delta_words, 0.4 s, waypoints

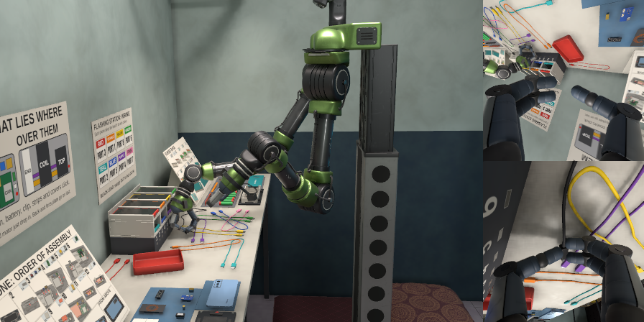R -240 715 1840, 13 98 -14, 85 -3 53, 3, tips 0 -9 127, 12 10 131, -12 11 130. L -92 444 1396, -51 68 52, -49 26 -83, 20, tips 0 19 129, 12 -17 130, -12 -17 130. Base. Camera 735, -1 23 97, 100 3 0

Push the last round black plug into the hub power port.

R right 27 up 38 away 9 tipaway 14 ccw 31 tipleft 8 close 3t500512492i500488493m500488493 L right 0 open 1t500499500i500500500m500500500 B500500500
